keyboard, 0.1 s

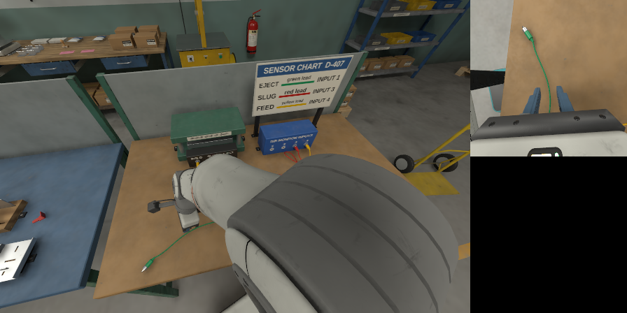R -171 594 209, -24 96 -11, -44 -1 90, 32. Base. Head 61 49. Camera 679, 0 76 65, 100 0 0

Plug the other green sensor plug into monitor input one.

> a5 f5 s12 q4
